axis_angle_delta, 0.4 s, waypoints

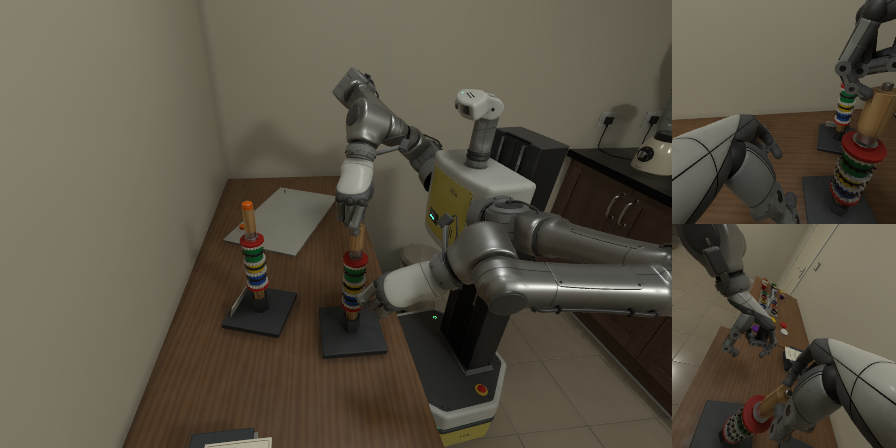R 497 249 322, 0 -1 -100, 51 86 -1, 10, tips 17 32 122, 19 68 123, 7 47 72, -11 44 64. L 479 373 230, 8 -49 -87, -99 -16 0, 32, tips 14 -17 123, 16 -84 124, 7 -47 80, -11 -43 71. Base. Camera 691 834 710, -21 -83 -52, -97 23 2

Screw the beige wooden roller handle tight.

right position: 0.0 0.0 0.0; rotation: 0.01 0.00 -1.00 13.6; gripper: 0.0; thumb: 0.1 1.5 -0.4; index: 0.2 -1.4 -0.6; middle: 0.0 0.1 -0.4; ring: 0.0 0.1 -0.3
left position: 0.0 0.0 0.0; gripper: 3.1; thumb: 0.0 0.1 0.0; index: 0.0 0.0 -0.1; middle: 0.0 0.0 0.0; ring: 0.0 0.0 0.0
base: 0.0 0.0 0.0
